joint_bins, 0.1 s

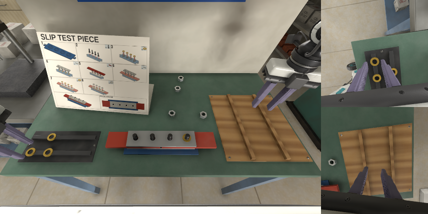R joints 105 65 -108 100 -85 85 -131, 452 -366 914, 0 0 -100, -26 -96 0, 40. L joints 88 96 -100 118 -95 80 -69, 317 460 850, 0 0 -100, 100 -1 0, 40. Torso joints 343. Base. Head 0 53. Camera 144 0 1304, 61 0 -80, 0 -100 0

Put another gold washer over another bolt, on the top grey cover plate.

128 128 128 128 128 128 128 79 126 127 126 127 126 124 128 80 128 128 128 128 128 128
